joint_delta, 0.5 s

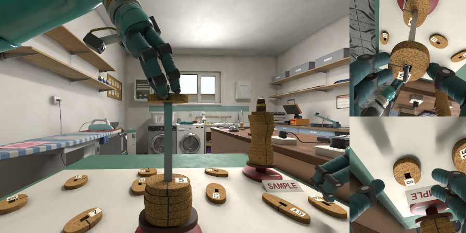R joints 102 107 -102 130 65 -45 -23, 452 -374 67, 45 3 -89, 13 99 10, 58, tips 0 -38 145, 12 37 146, -12 37 146. L joints 99 50 -38 112 103 -93 -82, 414 11 278, 0 -45 -90, 98 19 -10, 42, tips 0 32 145, 12 -29 147, -12 -27 147. Torso joints 426. Base. Head -1 0. Camera 192 -2 233, 100 -2 0, -2 -100 0

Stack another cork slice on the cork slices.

R500500500500500500500499t500500500i500500500m500500500 L401500463556413558484485t500492499i500507498m500507498 B500500500 E500500
